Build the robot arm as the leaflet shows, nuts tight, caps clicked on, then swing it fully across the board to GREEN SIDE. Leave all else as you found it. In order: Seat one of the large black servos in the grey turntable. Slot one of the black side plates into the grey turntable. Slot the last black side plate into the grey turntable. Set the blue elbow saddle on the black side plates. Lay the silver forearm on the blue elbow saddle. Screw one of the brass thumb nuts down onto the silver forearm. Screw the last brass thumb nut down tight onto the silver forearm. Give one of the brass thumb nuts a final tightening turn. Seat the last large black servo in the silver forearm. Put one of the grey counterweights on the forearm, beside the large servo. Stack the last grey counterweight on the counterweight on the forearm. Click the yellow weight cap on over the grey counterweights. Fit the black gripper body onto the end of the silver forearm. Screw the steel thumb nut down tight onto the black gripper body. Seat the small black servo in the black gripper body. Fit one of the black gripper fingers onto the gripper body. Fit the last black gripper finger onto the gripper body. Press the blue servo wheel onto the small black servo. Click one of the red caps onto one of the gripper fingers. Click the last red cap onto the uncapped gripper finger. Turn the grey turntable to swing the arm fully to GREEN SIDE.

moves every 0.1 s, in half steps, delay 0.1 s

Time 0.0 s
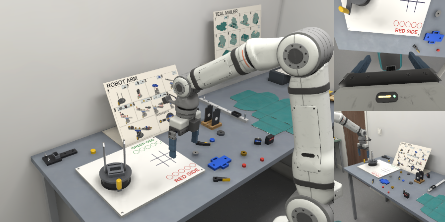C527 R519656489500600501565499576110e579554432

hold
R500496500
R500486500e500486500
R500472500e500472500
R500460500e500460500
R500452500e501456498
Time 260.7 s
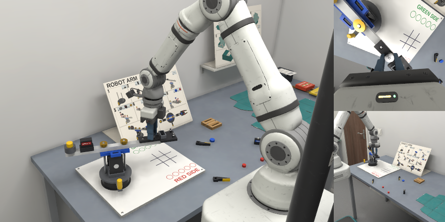C527 R492661515499600502543499590025e538533471

R500500500498618499500
R500500500497618501500
R500500500499618502500
R500500500500616500500
R500500500500616500500
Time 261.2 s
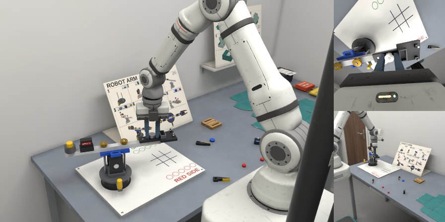C527 R492661515500600501600500504025e537533471

R502500501500618500500
R502500501500620500500
R500500500500612500500
R498500499500572500500
hold
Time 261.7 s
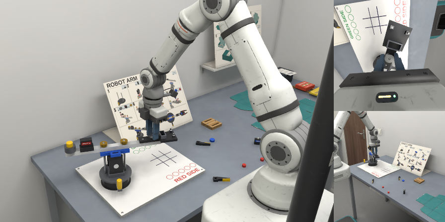C527 R492661515499600501556501417026e538533471

hold
hold
R500500500500540500500
R500500500500580500500
R500500500500598500500
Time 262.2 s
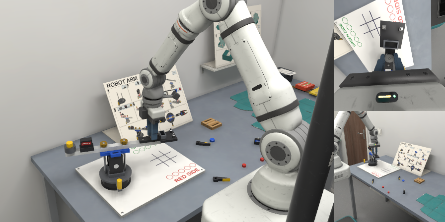C527 R492661515500600501535501406024e537533471

R499500502499600502500
R498500503499600502500
R501500503500594500500
R502500501500560500500
R500500500500524500500
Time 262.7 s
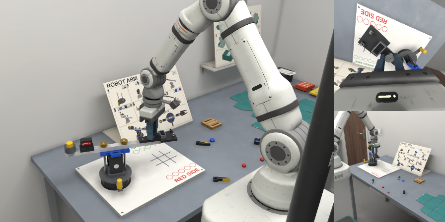C527 R492661515499600500453500412025e538533472

hold
hold
R499500502500500500510
R499500502500500500507
hold
hold
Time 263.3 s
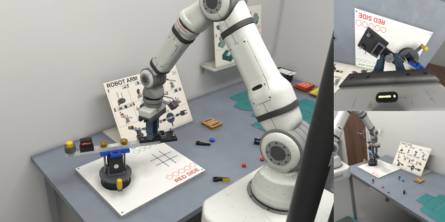C527 R492661515499600500449500414031e538533472

R500498500500494500500
R500494500500460500500
R500488500502422501500
R501484498502402501500
R501484498500400500500
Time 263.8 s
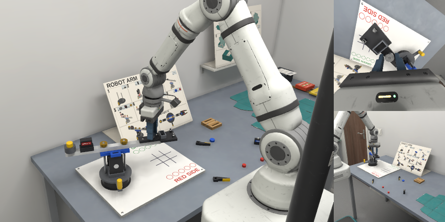C527 R492660515499600500476500403031e538533471

R500492500501400498500
R499498502500400500500
R500500500500398500500
R500500500500400500500
R501506498500400500500
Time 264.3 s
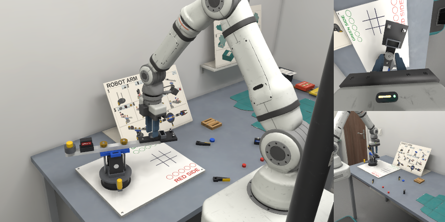C527 R492658515499600501563501423031e539532470

R500512500500400500500
R500514500500398500500
R500514500500406500500
R500508500502440501500
hold
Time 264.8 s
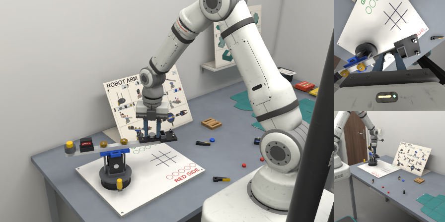C527 R492661515500600500600500502031e538533471

hold
hold
R501500498500500500469
hold
hold
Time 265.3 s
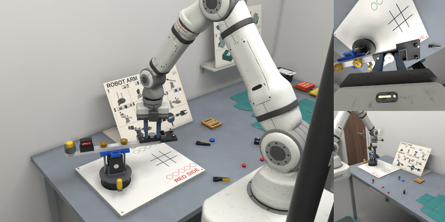C527 R492661515499600501599501512031e538533471

hold
R502500501498508499500
R502500501498540499500
R502500501500574500500
R502500501500592500500
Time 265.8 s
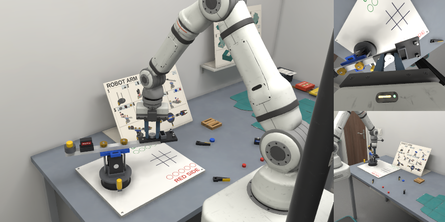C527 R492661515499600500600501494026e537533472

R500500500500596500500
R497500501500596500500
R497500501500588500500
R497498501500558500500
hold
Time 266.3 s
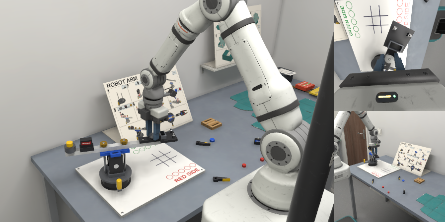C527 R492661515500600500564501423027e537533472

hold
hold
R497498501500500500518
hold
hold
R500500500
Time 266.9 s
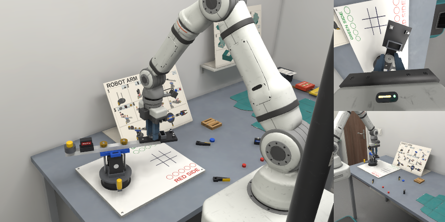C527 R492661515500600500560501420031e537533472

hold
hold
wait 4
R500498500
R500496500
R500486500
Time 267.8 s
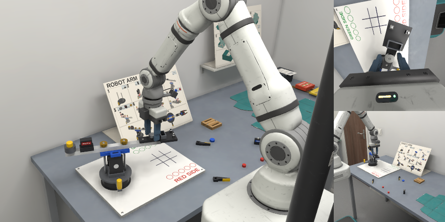C527 R492661515500600500560500420044e537533472

R500470500
R510450506500498500500
R530432516500496500500
R559444531500492500500
R585482544500488500500
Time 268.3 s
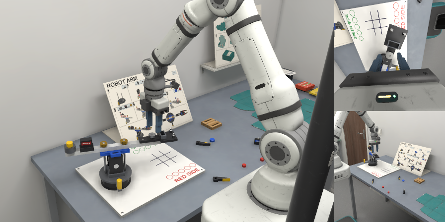C527 R495651517500600501561501421044e543529468

R601514554500486500500
R606528557500484500500
R607528555500484500500
R607530555501482498500
R606530557501482498500
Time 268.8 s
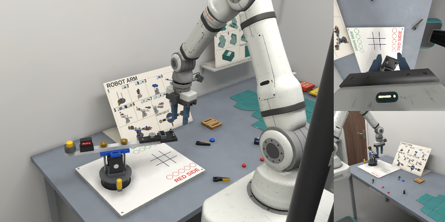C527 R520652530499600500571501429044e555527474

R606530557501480498500
R606528557500480500500
R606528557500478500500
R606530557501478498500
R606530557501480498500
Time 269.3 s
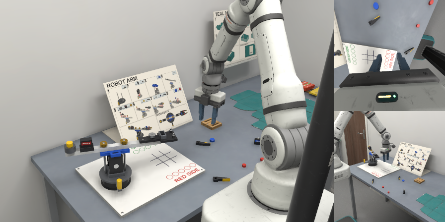C527 R549660545499600500583501444044e566531485

R604530556501480498500
R605530559501480498500
R605530559503480499500
R605528559503480499500
R606528557500480500500
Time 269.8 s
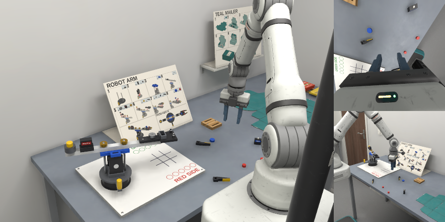C527 R577668560499600500592501460044e579540498

R606528557500482500500
R603536558501484498500
R598544554501486498500
R579560543501488498500
R552578527501490498500
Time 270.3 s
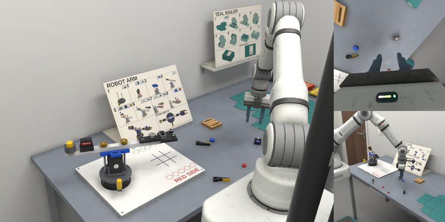C527 R605677574499600500597501475044e594553509

R525578513
R507560504501496498500
R499534502
R498514499502500501500
hold
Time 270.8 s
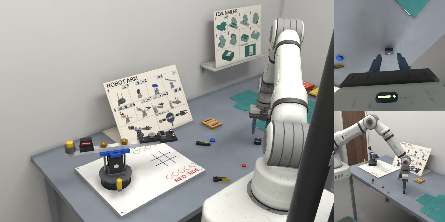C527 R612693578500600500598500481044e599566517

hold
hold
hold
hold
R500518500
R500538500499500497500
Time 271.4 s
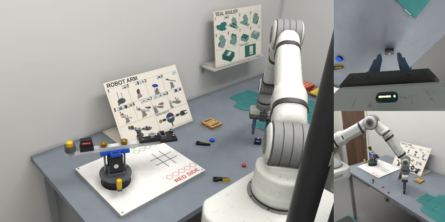C527 R612694578499600501598501480044e599566517

R500544500
R500536500
R498520499
hold
R500500500
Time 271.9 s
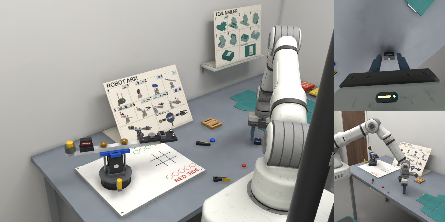C527 R612703578501600500598499480044e599572520

hold
R500500500500500500460
R500500500500500500460
R500498500500500500460
R500498500500500500462
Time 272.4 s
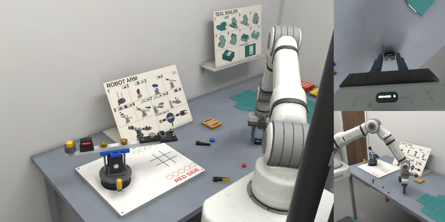C527 R612703578501600500598499480033e599572520

R500500500
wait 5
R500498500
hold
R500494500
R500480500
R498460499500502500500
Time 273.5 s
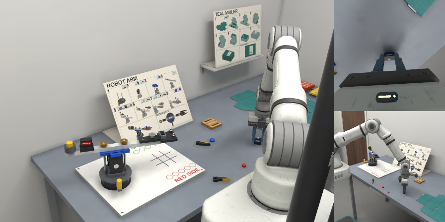C527 R612702578501600500598499480029e599572520

R490432494500508500500
R476412486499512502500
R450408470499518502500
R425420457500522500500
R405438448500526500500
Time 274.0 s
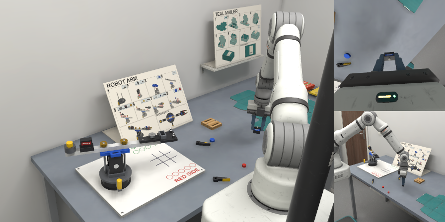C527 R607684575500600501596500472029e595557512

R399454444497528501500
R396460440497530501500
R396460440499530502500
R394460439500532500500
R394462439500534500500
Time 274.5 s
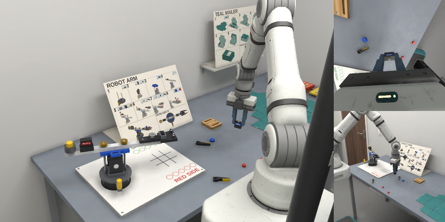C527 R580671560500600501586500448029e580541500

R395462441499534502500
R395460441499534502500
R395460441499534502500
R393462440499534502500
R393462440499532502500
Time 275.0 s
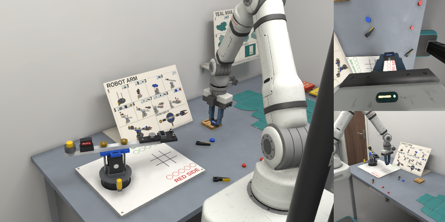C527 R552660545500600501565501424029e567531485

R395460441499530502500
R395460441499530502500
R395460441499530502500
R392462442499526502500
R394464443499522502500
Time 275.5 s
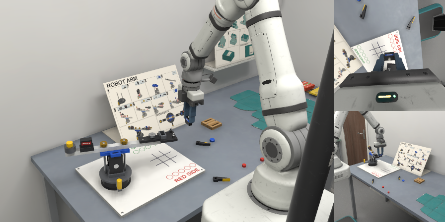C527 R524650529500600501541501409029e557526471

R404484449500520500500
R423508458500516500500
R453528477499508502500
R482534491499504502500
R498522499
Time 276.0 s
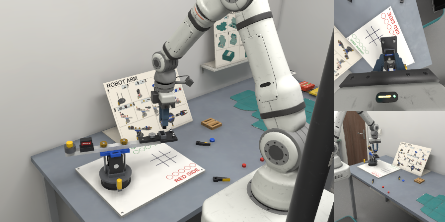C527 R502648517500600501527501404029e548526466

R500508500
hold
hold
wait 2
R502504501
R501508503501498503500
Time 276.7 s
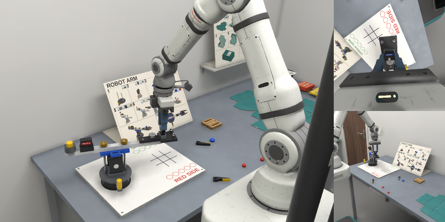C527 R501651517499600501526501403029e547527468

R501510503
R502512501
R501516498
R500518500
R500520500
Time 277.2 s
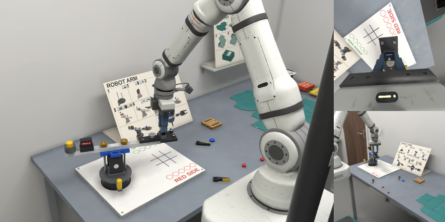C527 R501654517498600501527502404029e546528469

R500514500
hold
hold
hold
hold
hold
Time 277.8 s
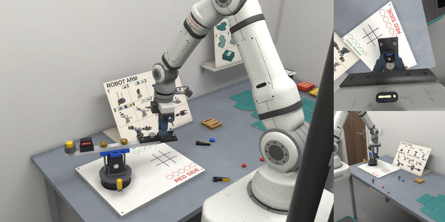C527 R501657517498600501527502404029e545529470

R500500500500500500510
R500498500500500500508
hold
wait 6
R500498500
R500488500
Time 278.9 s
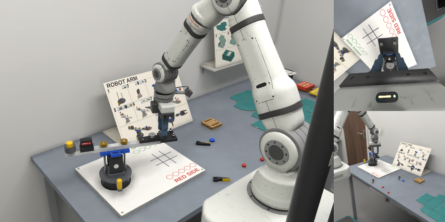C527 R501657517498600501527502404037e545529470

R500470500
R513452498500502500500
R534438495500504500500
R562458493500506500500
R588506490498506499500
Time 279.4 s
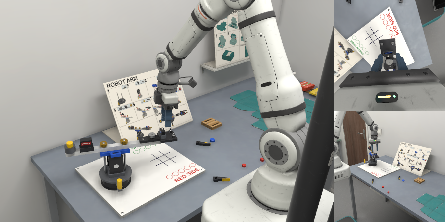C527 R506646517498600502525502403037e550525465

R602544489498508499500
R607556490498510499500
R606556487500510500500
R603558488501510498500
R598568489499510497500
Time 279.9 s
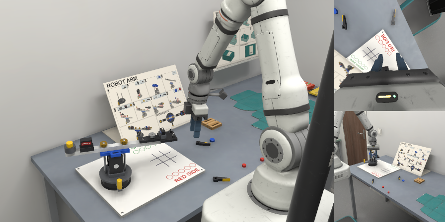C527 R533658514498600501517501401037e560523466

R587580492499510497500
R570592493501510498500
R552602494501510498500
R535606496501508498500
R518602497501506498500
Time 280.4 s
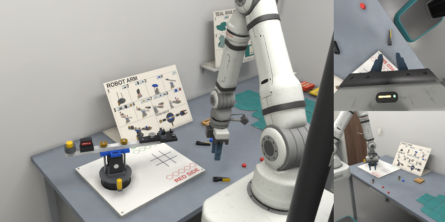C527 R552682511499600500508501400037e562532484

R505582499
R501558498
R500534500
R500514500500500500500
R500502500
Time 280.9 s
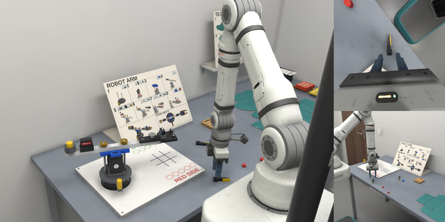C527 R554699511500600501506501400037e557547501

hold
hold
hold
R500516500500502500495
R500534500
R500538500
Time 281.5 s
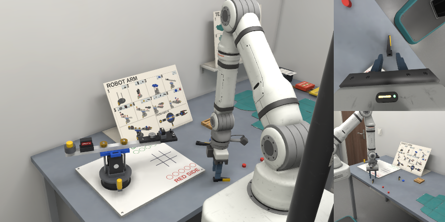C527 R554701511500600501505501400037e556548503

R500530500
R500518500
hold
hold
hold
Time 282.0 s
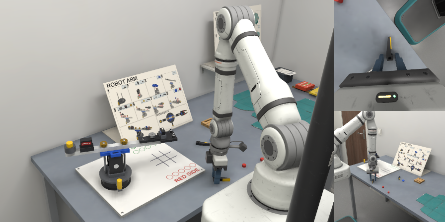C527 R554707511500600501505501400032e555555507

hold
hold
R500498500500500500468
hold
hold
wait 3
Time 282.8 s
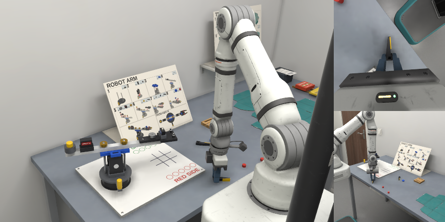C527 R554706511500600501505501400018e555555507

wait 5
R500498500
R500488500
R498472499
R493448500500498500500
R482422506500496500500
R463406511500494500500
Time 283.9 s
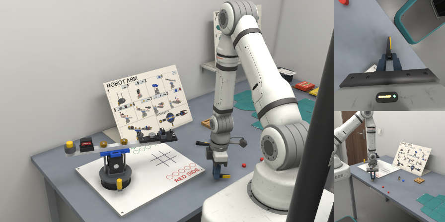C527 R553700512500600501506501400017e556549503

R441404516500490500500
R427408521500488500500
R420410524499488502500
R418412523499488502500
R418412523499488502500
